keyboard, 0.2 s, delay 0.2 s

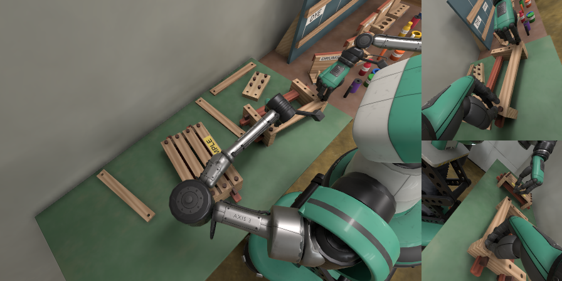R 418 716 624, 0 100 0, -80 1 -60, 0, tips 14 47 123, 22 51 125, 5 50 123, -10 40 61, -21 39 56. L 197 674 481, -1 100 0, -26 0 -97, 0, tips 14 -35 121, 25 -51 126, 5 -50 125, -10 -43 55, -22 -42 50. Base. Camera 828, -5 85 52, 100 6 0

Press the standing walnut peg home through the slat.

R> f2 w1 thumb 0 -3 2 index 0 1 1 middle 0 1 1 L> x1 thumb 2 -14 -8 index -2 6 -3 middle -1 7 -5 little 0 -1 -1
